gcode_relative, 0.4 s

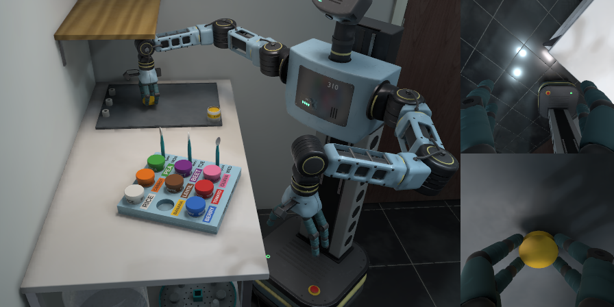R 300 -660 862, 0 0 -100, -37 -93 0, 39, tips 19 -26 130, 19 30 130, -19 30 131, -19 -26 130. L 532 238 948, 0 0 -100, 0 -100 0, 112, tips 19 66 131, 19 -66 131, -19 -66 131, -19 66 131. Base. Camera 1159 612 1676, -59 -56 -58, -70 71 2

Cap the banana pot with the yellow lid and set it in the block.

T1 G91 G1 X0.5 Y0.8 Z0.5 A0.0 B0.0 C0.0 S24.4
T2 G91 G1 X0.2 Y0.7 Z-0.2
M100 (base) 56.1 60.1 -8.1
